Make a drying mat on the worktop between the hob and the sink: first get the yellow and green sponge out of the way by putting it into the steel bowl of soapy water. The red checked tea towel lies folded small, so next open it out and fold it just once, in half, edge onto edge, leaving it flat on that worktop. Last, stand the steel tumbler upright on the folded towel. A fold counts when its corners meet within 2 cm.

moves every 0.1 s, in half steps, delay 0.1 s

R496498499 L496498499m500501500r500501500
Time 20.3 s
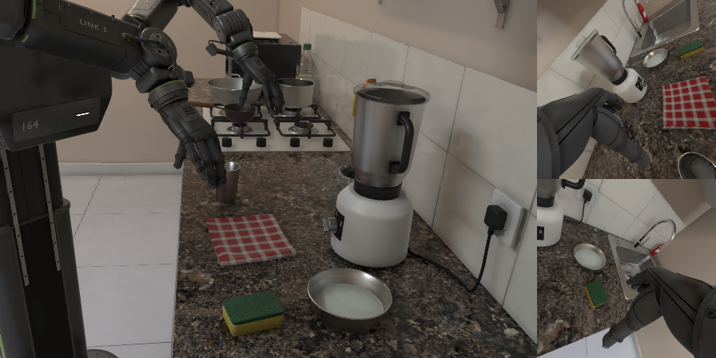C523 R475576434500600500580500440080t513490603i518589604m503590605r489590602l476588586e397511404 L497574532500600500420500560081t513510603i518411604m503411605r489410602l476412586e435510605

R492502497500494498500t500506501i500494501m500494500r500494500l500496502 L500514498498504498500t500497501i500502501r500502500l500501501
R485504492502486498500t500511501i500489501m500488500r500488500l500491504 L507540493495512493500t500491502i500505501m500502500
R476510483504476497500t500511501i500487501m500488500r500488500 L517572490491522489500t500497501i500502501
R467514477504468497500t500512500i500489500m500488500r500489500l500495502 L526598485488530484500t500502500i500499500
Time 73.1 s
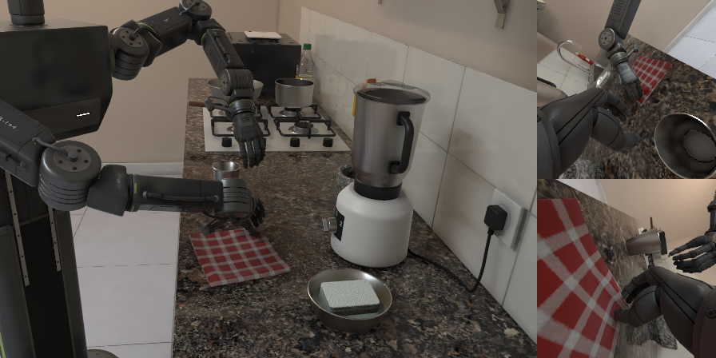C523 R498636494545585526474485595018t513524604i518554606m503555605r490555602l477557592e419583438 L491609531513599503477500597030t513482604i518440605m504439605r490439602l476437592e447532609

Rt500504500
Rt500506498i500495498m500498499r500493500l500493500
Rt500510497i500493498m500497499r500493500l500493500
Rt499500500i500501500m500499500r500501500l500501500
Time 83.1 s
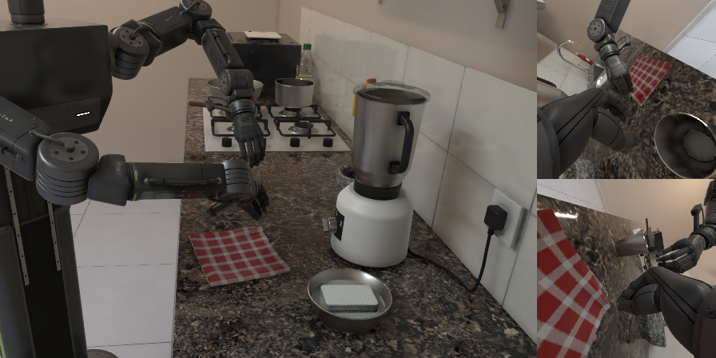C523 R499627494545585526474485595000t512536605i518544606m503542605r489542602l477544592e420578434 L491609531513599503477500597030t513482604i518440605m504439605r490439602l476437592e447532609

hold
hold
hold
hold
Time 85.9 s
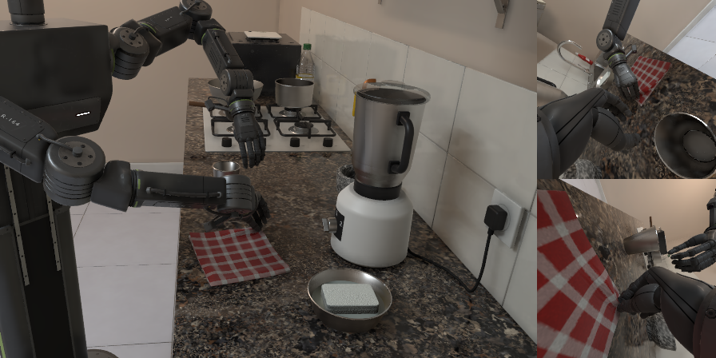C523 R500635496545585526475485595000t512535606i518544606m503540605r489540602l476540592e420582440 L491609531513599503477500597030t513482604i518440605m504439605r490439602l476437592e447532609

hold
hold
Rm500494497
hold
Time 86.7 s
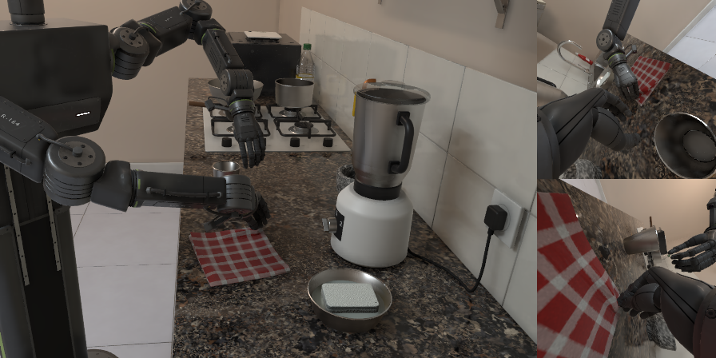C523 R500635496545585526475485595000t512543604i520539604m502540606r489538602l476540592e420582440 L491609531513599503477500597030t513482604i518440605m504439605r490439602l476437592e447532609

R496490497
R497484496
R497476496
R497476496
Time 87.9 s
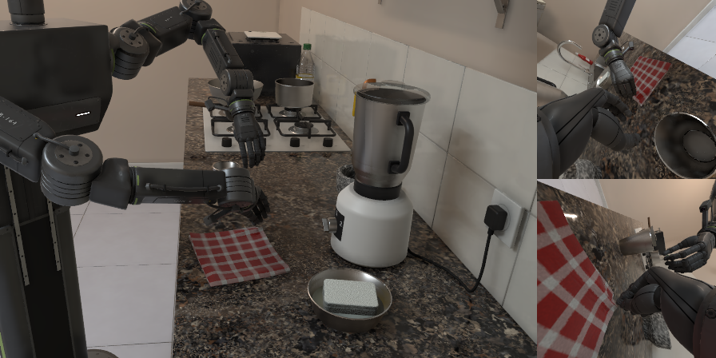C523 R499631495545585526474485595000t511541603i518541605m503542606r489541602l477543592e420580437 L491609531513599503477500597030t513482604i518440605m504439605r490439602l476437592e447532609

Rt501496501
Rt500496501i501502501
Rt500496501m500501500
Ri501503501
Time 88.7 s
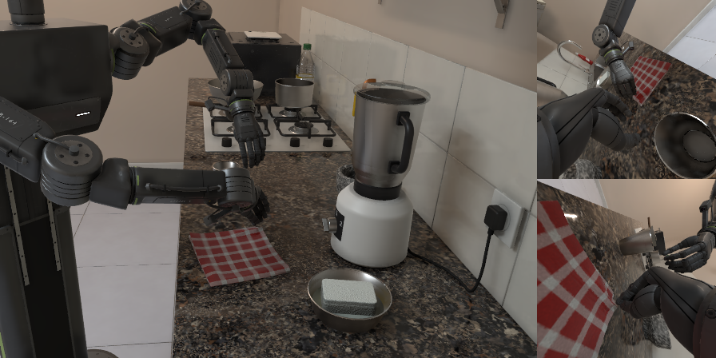C523 R499631495545585526475485595000t511540602i519540605m502542605r489542602l476543592e420580437 L491609531513599503477500597030t513482604i518440605m504439605r490439602l476437592e447532609

Ri501502501
hold
Ri501503501
Ri501502501
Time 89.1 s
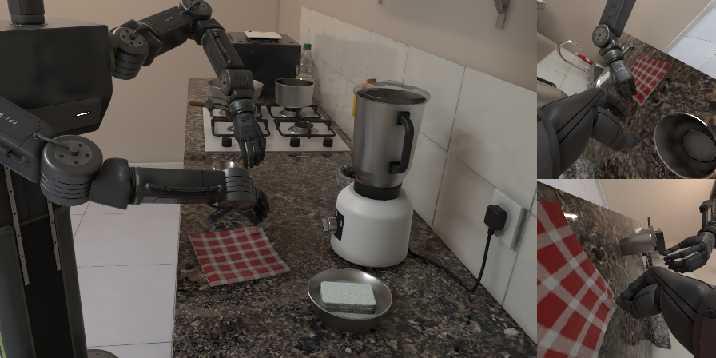C523 R499631495545585526475485595000t511540602i520540605m502542605r489542602l476543592e420580437 L491609531513599503477500597030t513482604i518440605m504439605r490439602l476437592e447532609

Rt499498500
hold
hold
hold
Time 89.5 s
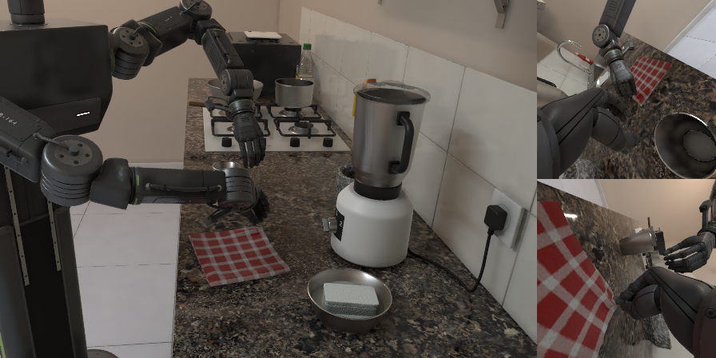C523 R499631495545585526475485595000t511540602i520541605m502542605r489542602l476543592e420580437 L491609531513599503477500597030t513482604i518440605m504439605r490439602l476437592e447532609

hold
hold
hold
hold
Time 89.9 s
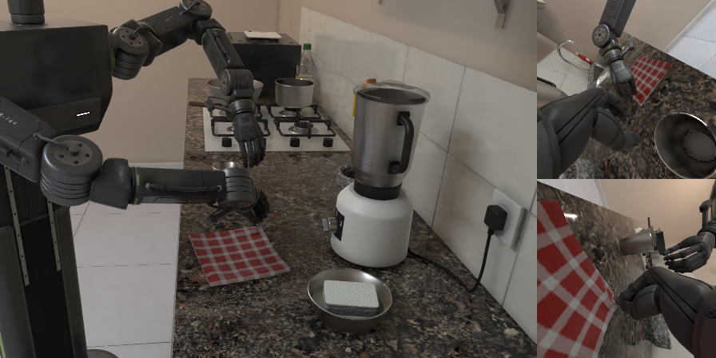C523 R499631495545585526474485595000t511540602i520541605m502542605r489542602l476543592e420580437 L491609531513599503477500597030t513482604i518440605m504439605r490439602l476437592e447532609

hold
hold
hold
hold
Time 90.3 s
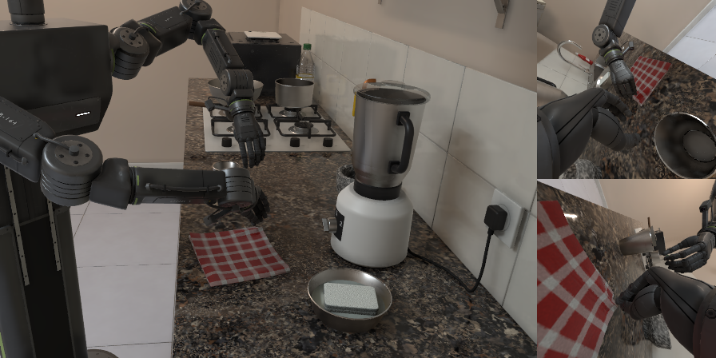C523 R499631495545585526475485595000t511540602i520541605m502542605r489542602l476543592e420580437 L491609531513599503477500597030t513482604i518440605m504439605r490439602l476437592e447532609

hold
Rt498497501i501503501m500502501r500501500l500502500
Rt498490501i502508502m499507501r500506500l499506500
Rt498483501i502514502m499512501r500512501l499510500
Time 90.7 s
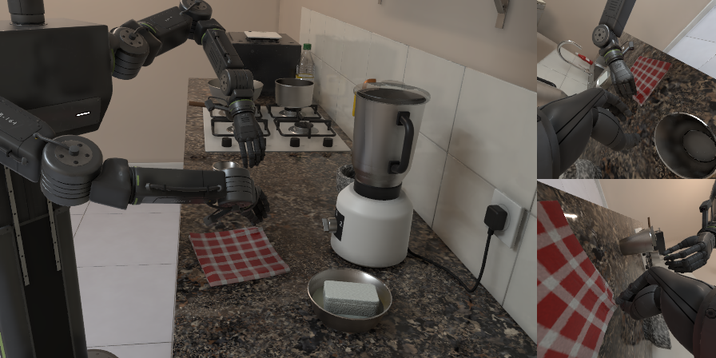C523 R499631495545585526475485595000t511539602i520542606m502542605r489543602l476545592e420580437 L491609531513599503477500597030t513482604i518440605m504439605r490439602l476437592e447532609

Rt499483501i500515501m499512501r500509500l500510500
Ri500510500m500509500r500508500
Rt501496501i499506499m501504500l501505500
Ri499502499
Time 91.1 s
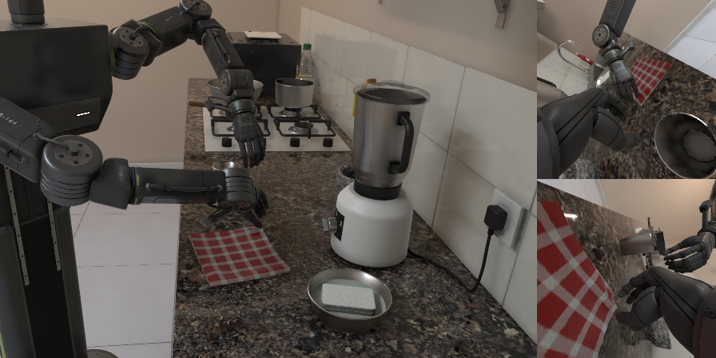C523 R499631495545585526474485595021t509522603i521556607m501556606r489554602l476555592e420580437 L491609531513599503477500597030t513482604i518440605m504439605r490439602l476437592e447532609

Rt502501501i498500499
R496502499m501500499
R496510503
R497518504
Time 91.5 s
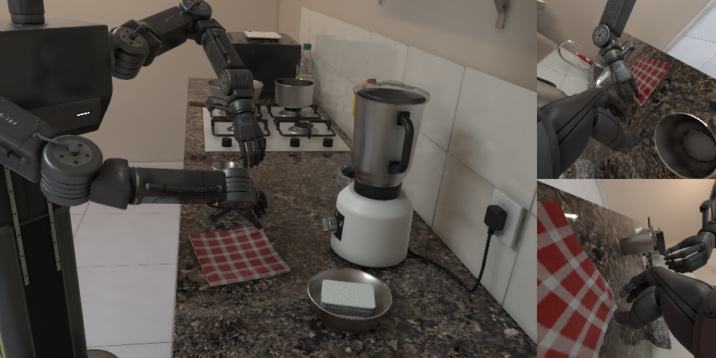C523 R499632495545585526475485595022t511522604i519556606m503556606r489556602l477558592e420580437 L491609531513599503477500597030t513482604i518440605m504439605r490439602l476437592e447532609

R497522504t501501500i499500500m500499500
R498520502
R496516501
hold
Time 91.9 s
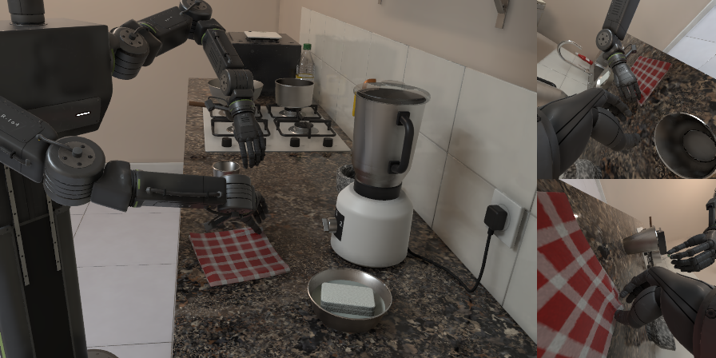C523 R500635496545585526474485595020t512523604i518556606m503556605r489556602l477558592e420582440 L491609531513599503477500597030t513482604i518440605m504439605r490439602l476437592e447532609

hold
R496500499
hold
hold
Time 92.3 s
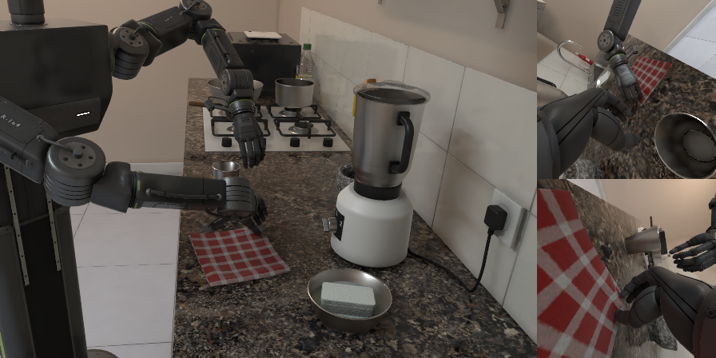C523 R500636496545585526475485595020t512523604i518556606m503556605r489556602l477558592e420582441 L491609531513599503477500597030t513482604i518440605m504439605r490439602l476437592e447532609

hold
hold
Rt501502501i500495500m501496500r500496500l500496500
Rt501504501i500493500m501494500r500494500l500494500
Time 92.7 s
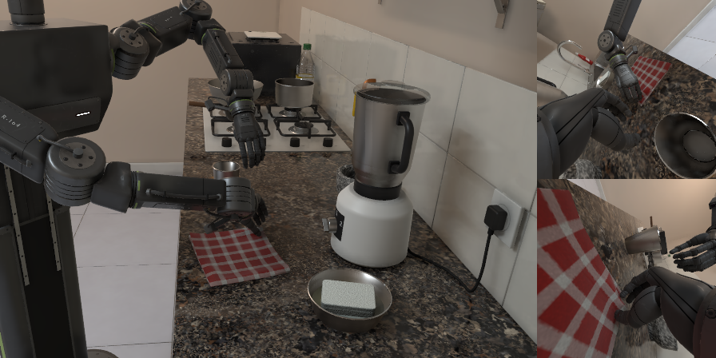C523 R500636496545585526475485595020t512523604i518556606m503555605r489556602l477558592e420582441 L491609531513599503477500597030t513482604i518440605m504439605r490439602l476437592e447532609

Rt501505500i500493499m500494500r500494500l500494500
Rt500506499i500492499m500494499r500494500l500494500
Rt500506500i500494500m500494500r500494500l500494500
Ri500495500m500495500r500494500l501494500
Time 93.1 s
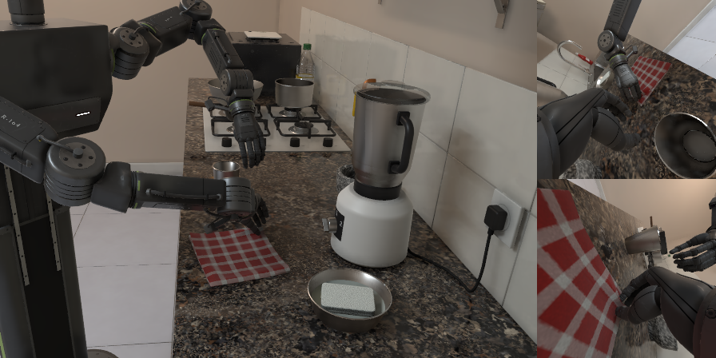C523 R500636496545585526475485595006t513529604i518547605m503548605r489548603l476550592e420582441 L491609531513599503477500597030t513482604i518440605m504439605r490439602l476437592e447532609

Rt500505500i500494499m500495500r500494499l501494500
Rt500506500i500494499m500494500r500494499l500494499
Rt500507499i499494498m500494499r500495500l500495499
Ri499497499m500498499
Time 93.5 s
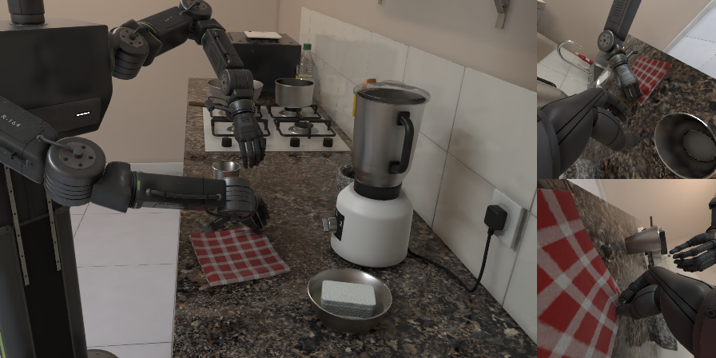C523 R500636496545585526475485595000t512531606i519543606m503543607r489540602l477542592e420582441 L491609531513599503477500597030t513482604i518440605m504439605r490439602l476437592e447532609

Rt502521492i498490496m501493496
Rt504533484i498484492m501490494
Rt505540477i498479489m501488493
hold
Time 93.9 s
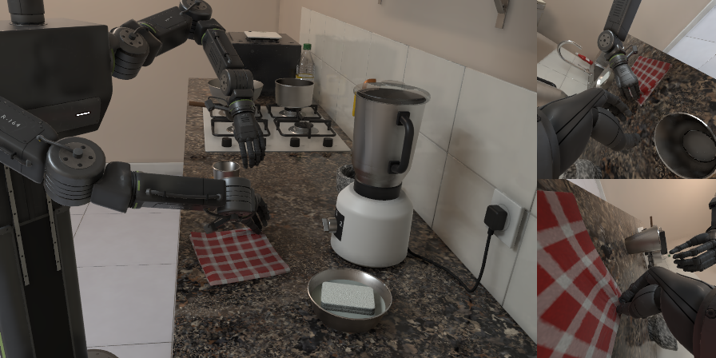C523 R500636496545585526475485595000t512533605i517543606m504542606r489538602l477540591e420582441 L491609531513599503477500597030t513482604i518440605m504439605r490439602l476437592e447532609

hold
Rt505537478
hold
hold
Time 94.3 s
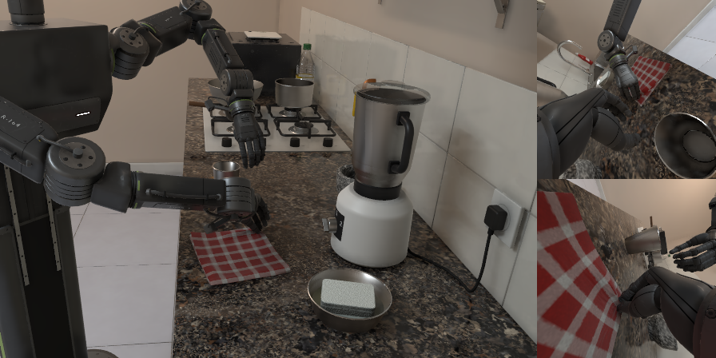C523 R500636496545585526475485595000t513534605i518544606m504540605r489538602l477540591e420582441 L491609531513599503477500597030t513482604i518440605m504439605r490439602l476437592e447532609

hold
hold
R496496499
R496490497
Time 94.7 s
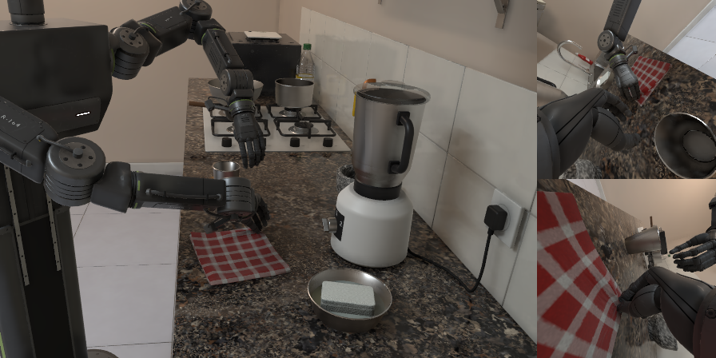C523 R500636496545585526475485595000t513534605i518544606m504540605r489538602l477540591e420582441 L491609531513599503477500597030t513482604i518440605m504439605r490439602l476437592e447532609

R496484497
R497474494
R495468491e503482478
R493464489 Le500508502
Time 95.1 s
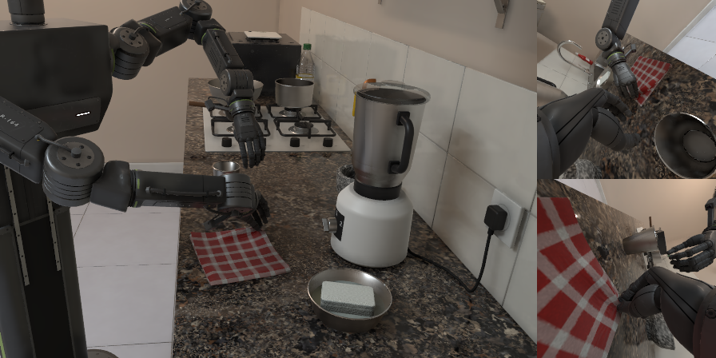C523 R500633495545585526475485596000t513534605i518544606m504540605r489538602l477540591e420582439 L491609531513599503477500597030t513482604i518440605m504439605r490439602l476437592e447532609

R491466489
hold
hold
R496494497
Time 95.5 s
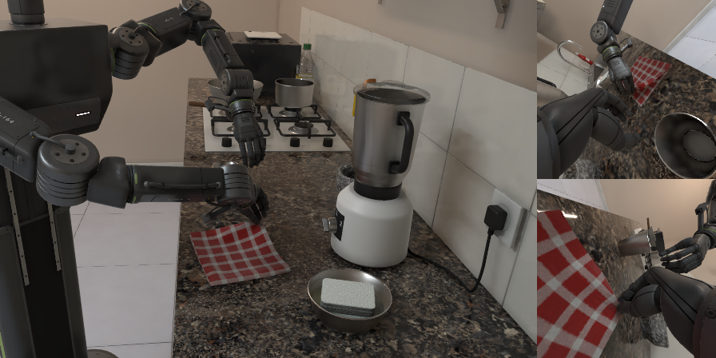C523 R499629494545585526475485596000t513534605i518544606m504540605r489538602l477540591e420579435 L491609531513599503477500597030t513482604i518440605m504439605r490439602l476437592e446533609

hold
hold
hold
hold
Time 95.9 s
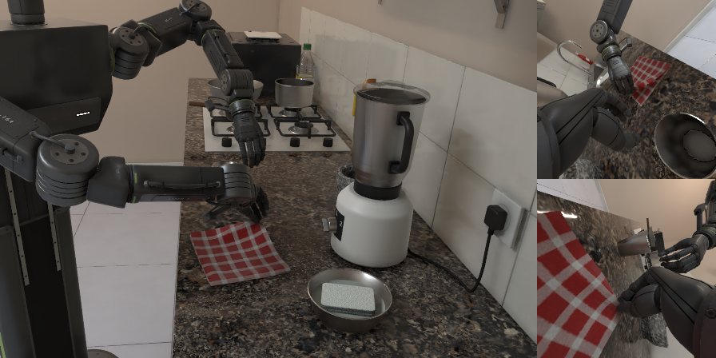C523 R499629493545585526474485595000t513534605i518544606m504540605r489538602l477540591e420579434 L491609531513599503477500597030t513482604i518440605m504439605r490439602l476437592e446533609

hold
hold
R493490491502506502500
R486482480501514506500
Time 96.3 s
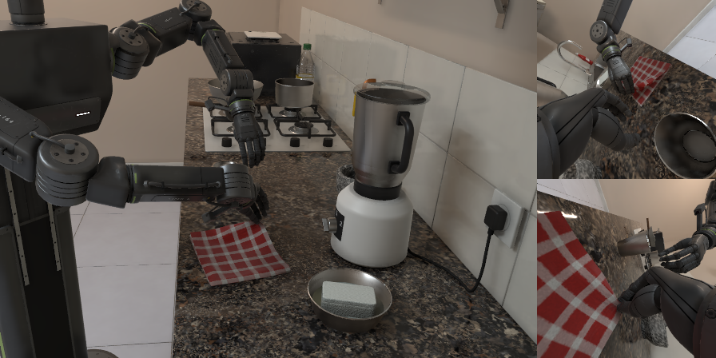C523 R499629493545585526475485596000t513534605i518544606m504540605r489538602l477540591e420579434 L491609531513599503477500597030t513482604i518440605m504439605r490439602l476437592e446533609

R479470463501522510500
R472462452502530512500
R469460445502536512500
R465464441504538515500e469466417
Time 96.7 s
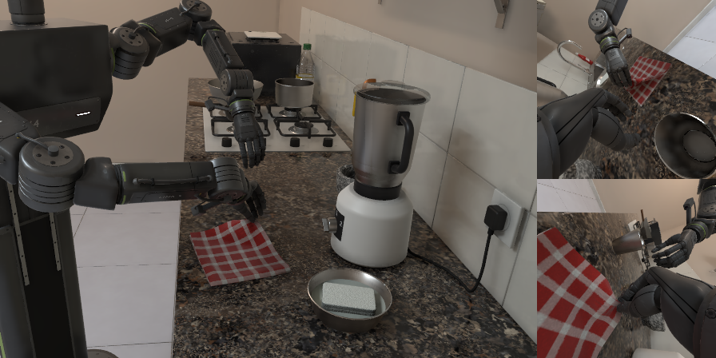C523 R496624487544588520488483598000t512534605i518544606m504540605r489538602l477540591e417577425 L491609531513599503477500597030t513482604i518440605m504439605r490439602l476437592e446533609

R466472439504540515500e468462423
R464482439504540517500e467460429
R464490439504540517500e466462437
R462494438504540517500e465458441
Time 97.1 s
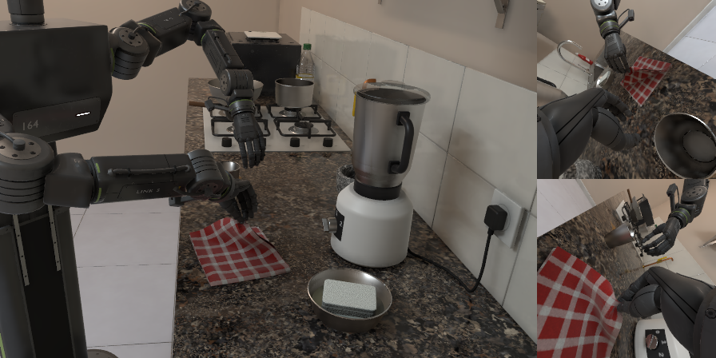C523 R491620477540591512513481597000t512534605i518544606m504540605r489538602l477540591e411571412 L491609531513599503477500597030t513482604i518440605m504439605r490439602l476437592e446533609

R463494441504538515500
R465494443504538515500
R470494452504532513500
R475496462503526510500
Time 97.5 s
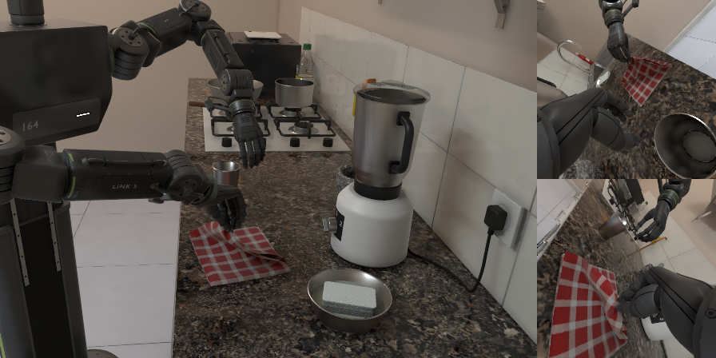C523 R485619467534594506535481592000t512534605i518544606m504540605r489538602l477540591e405564402 L491609531513599503477500597030t513482604i518440605m504439605r490439602l476437592e446533609

R483496476
hold
R497498496500502502500
hold
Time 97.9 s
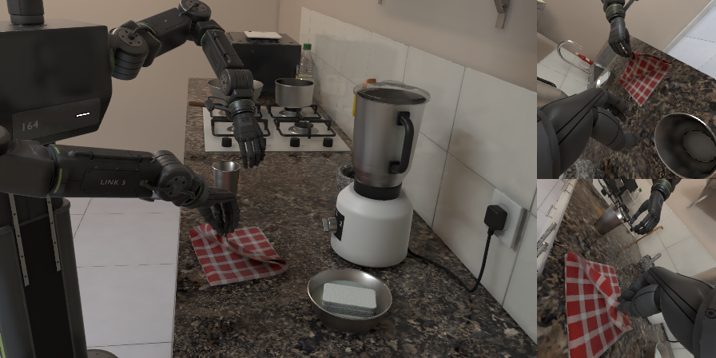C523 R483619463531595504544482588000t512534605i518544606m504540605r489538602l477540591e402560398 L491609531513599503477500597030t513482604i518440605m504439605r490439602l476437592e446533609

hold
hold
hold
hold
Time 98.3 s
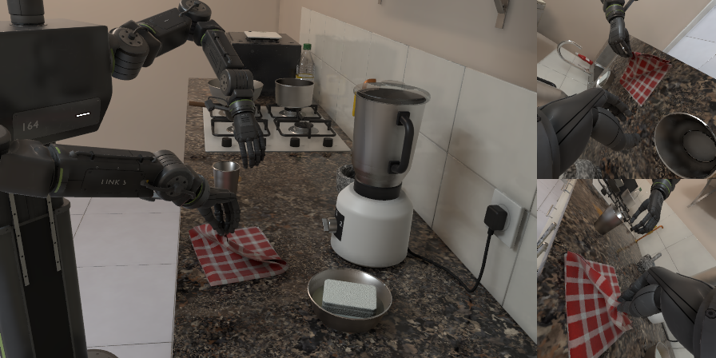C523 R483619463530595504544482588000t512534605i518544606m504540605r489538602l477540591e403560399 L491609531513599503477500597030t513482604i518440605m504439605r490439602l476437592e446533609

hold
hold
hold
hold
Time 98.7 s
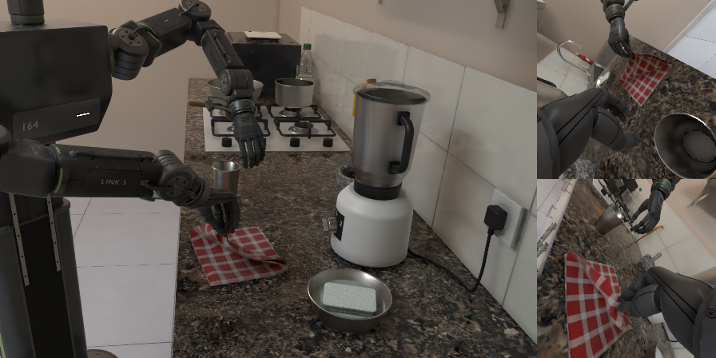C523 R483619463530595504544482588000t512534605i518544606m504540605r489538602l477540591e403560399 L491609531513599503477500597030t513482604i518440605m504439605r490439602l476437592e446533609

hold
hold
hold
hold
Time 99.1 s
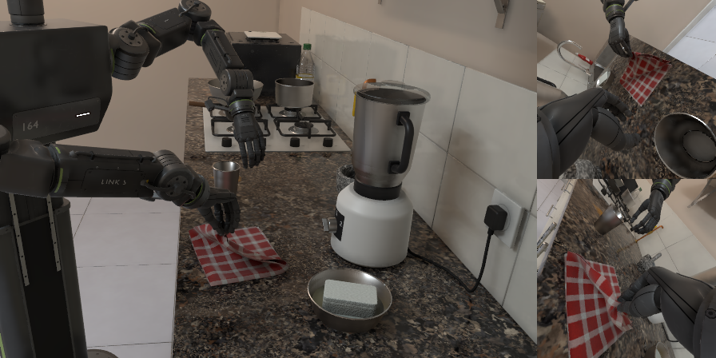C523 R483619463530595504544482588000t512534605i518544606m504540605r489538602l477540591e403560399 L491609531513599503477500597030t513482604i518440605m504439605r490439602l476437592e446533609

hold
hold
hold
hold
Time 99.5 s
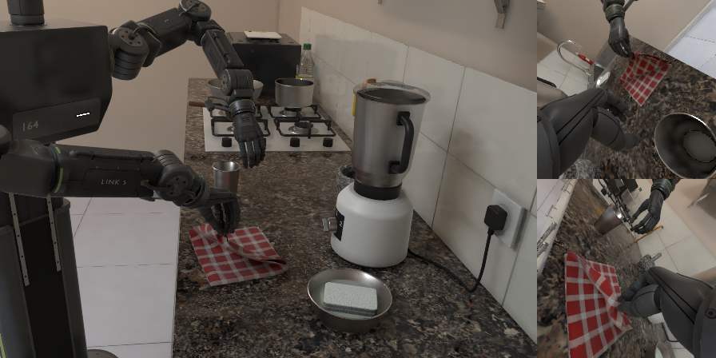C523 R483619463530595504544482588000t512534605i518544606m504540605r489538602l477540591e403560399 L491609531513599503477500597030t513482604i518440605m504439605r490439602l476437592e446533609

hold
hold
hold
hold
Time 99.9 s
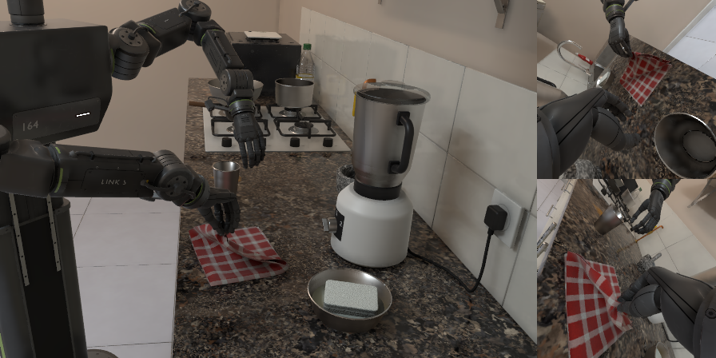C523 R483619463530595504544482588000t512534605i518544606m504540605r489538602l477540591e403560399 L491609531513599503477500597030t513482604i518440605m504439605r490439602l476437592e446533609

hold
hold
hold
hold
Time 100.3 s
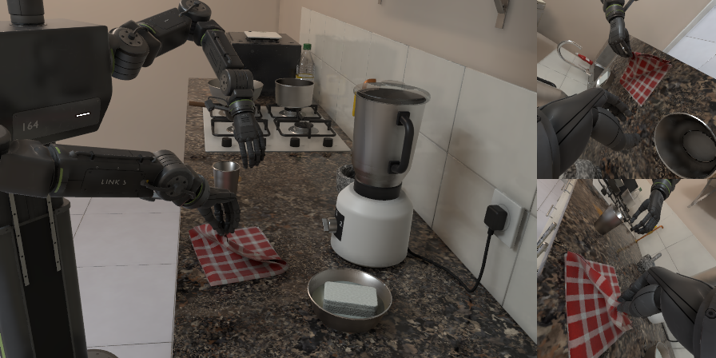C523 R483619463530595504544482588000t512534605i518544606m504540605r489538602l477540591e403560399 L491609531513599503477500597030t513482604i518440605m504439605r490439602l476437592e446533609

hold
hold
hold
hold
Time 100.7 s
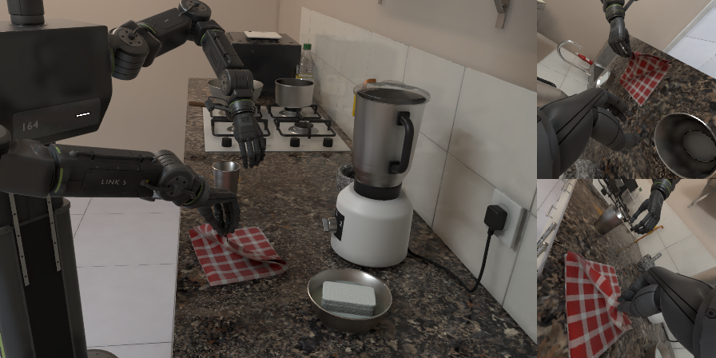C523 R483619463530595504544482588000t512534605i518544606m504540605r489538602l477540591e403560399 L491609531513599503477500597030t513482604i518440605m504439605r490439602l476437592e446533609

hold
hold
hold
hold
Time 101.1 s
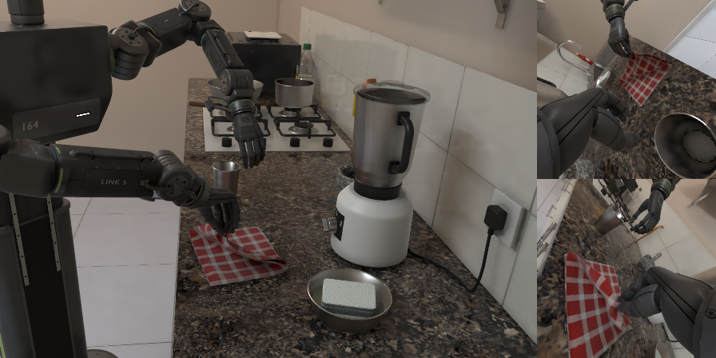C523 R483619463530595504544482588000t512534605i518544606m504540605r489538602l477540591e403560399 L491609531513599503477500597030t513482604i518440605m504439605r490439602l476437592e446533609

hold
hold
hold
hold
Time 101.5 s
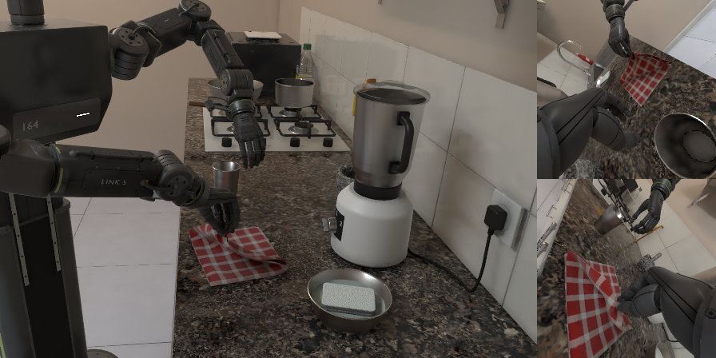C523 R483619463530595504544482588000t512534605i518544606m504540605r489538602l477540591e403560399 L491609531513599503477500597030t513482604i518440605m504439605r490439602l476437592e446533609

hold
hold
hold
hold
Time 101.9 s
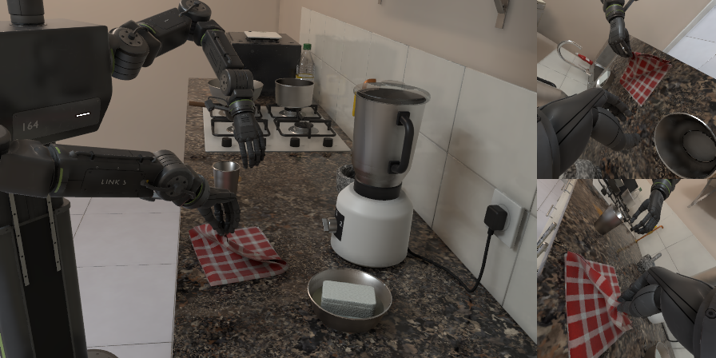C523 R483619463530595504544482588000t512534605i518544606m504540605r489538602l477540591e403560399 L491609531513599503477500597030t513482604i518440605m504439605r490439602l476437592e446533609

hold
hold
hold
hold
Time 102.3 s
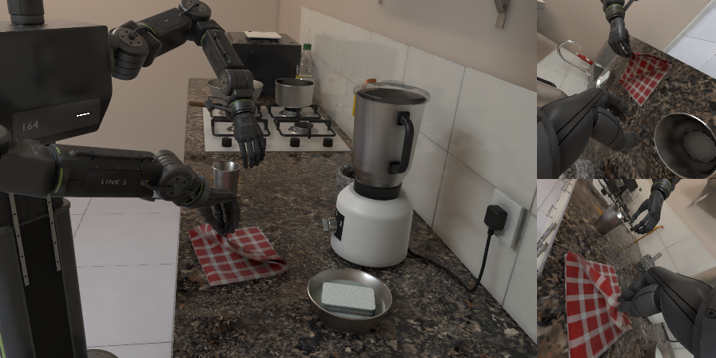C523 R483619463530595504544482588000t512534605i518544606m504540605r489538602l477540591e403560399 L491609531513599503477500597030t513482604i518440605m504439605r490439602l476437592e446533609

hold
hold
hold
hold
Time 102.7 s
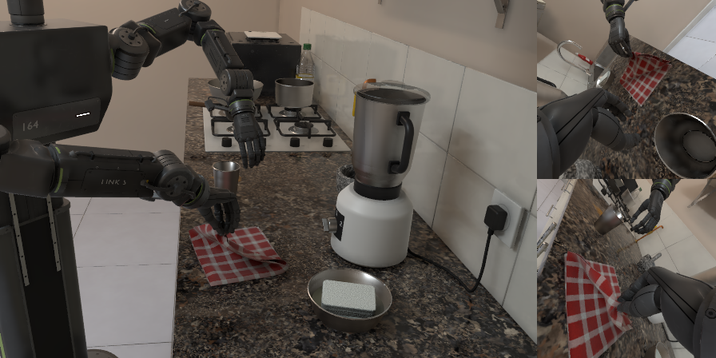C523 R483619463530595504544482588000t512534605i518544606m504540605r489538602l477540591e403560399 L491609531513599503477500597030t513482604i518440605m504439605r490439602l476437592e446533609

hold
hold
hold
hold
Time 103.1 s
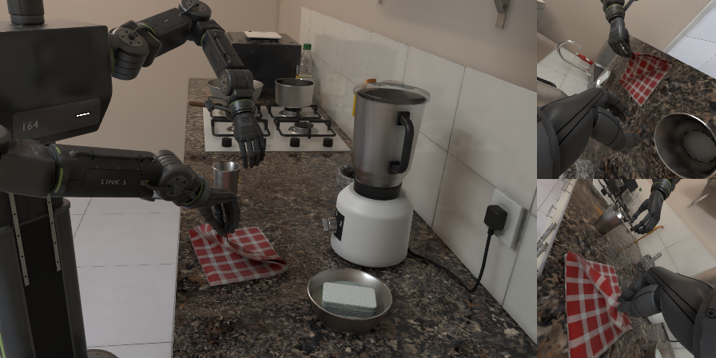C523 R483619463530595504544482588000t512534605i518544606m504540605r489538602l477540591e403560399 L491609531513599503477500597030t513482604i518440605m504439605r490439602l476437592e446533609

hold
hold
hold
hold
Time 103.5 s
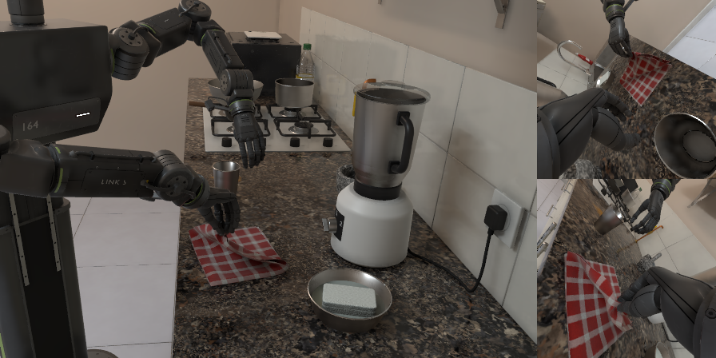C523 R483619463530595504544482588000t512534605i518544606m504540605r489538602l477540591e403560399 L491609531513599503477500597030t513482604i518440605m504439605r490439602l476437592e446533609

hold
L491500489499508496500t500496500i500504500m500505500r500505500l500505500
L485504478497518494500
L478506465493528491500t500496500i500505500m500505500r500505500l500504500
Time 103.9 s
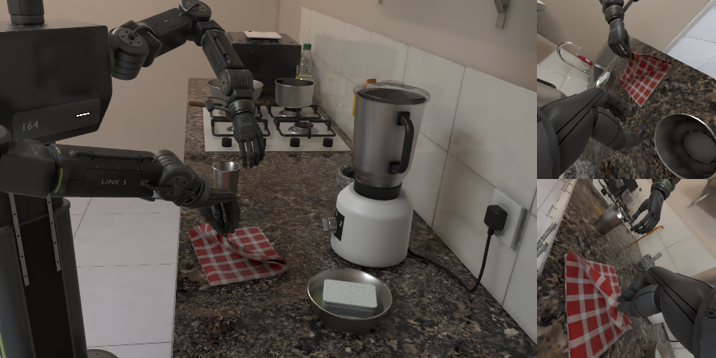C523 R483619463530595504544482588000t512534605i518544606m504540605r489538602l477540591e403560399 L491609530514599502479501598026t513480604i518442605m504442605r490441602l476440592e446533609

L474508454491534491500t500499500i500501500m500501500
L470508450489538490500t500494499i500503499m500502499
L469510445489542490500t500501500i500501500m500501500
L467510445489542489500t500497500i500502500m500502500
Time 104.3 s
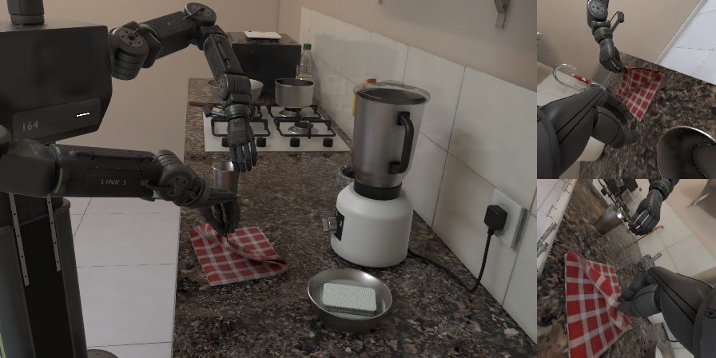C523 R483619463530595504544482588000t512534605i518544606m504540605r489538602l477540591e403560399 L487610522519598494498506600017t513476604i518446605m504445605r490445602l476443592e450536608

L467510443489542489500t500501501i500500501m500500501
L467510443487542488500t500497500i500501500m500501500
L469510443487542488500t500501500i500499500m500499500
L469510443487542488500
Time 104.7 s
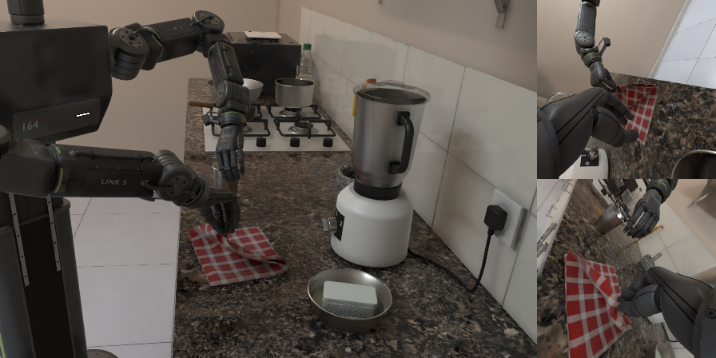C523 R483619463530595504544482588000t512534605i518544606m504540605r489538602l477540591e403560399 L482612513523596483523512597016t513475604i518446605m504446605r490445602l476443592e456541606

L469510443489542489500t500501500
L469510445489542490500
L469508445489542490500
L469508443489542489500
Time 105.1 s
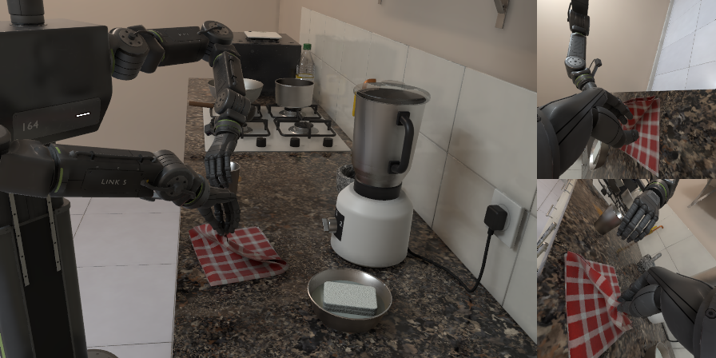C523 R483619463530595504544482588000t512534605i518544606m504540605r489538602l477540591e403560399 L478614503523593471547516587018t513476604i518445605m504445605r490445602l476443592e462547602

L469510443489542489500
L471512444487542488500
L473514444487542488500
L483520443489540489500
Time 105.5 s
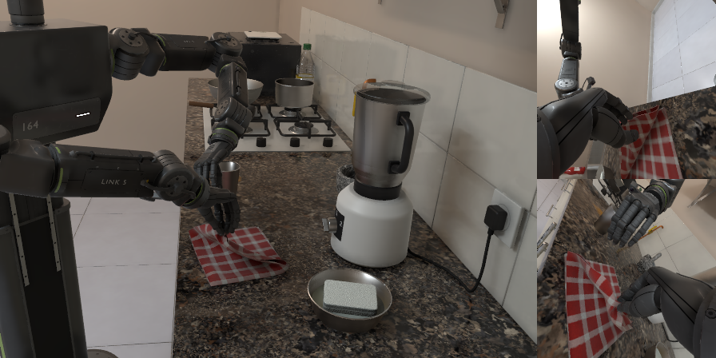C523 R483619463530595504544482588000t512534605i518544606m504540605r489538602l477540591e403560399 L473616494520589460567517572018t513476604i518445605m504445605r490445602l476443592e469554596

L493528447491538491500
L500530454493532493500
L505526462493524493500
R496498501
